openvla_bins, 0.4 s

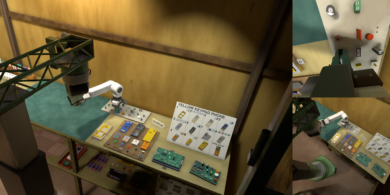R -241 113 1939, -6 82 57, 39 -50 77, 11. Base. Camera 2084, 7 -82 -57

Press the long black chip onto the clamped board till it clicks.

133 109 110 126 150 144 0 128 128 128
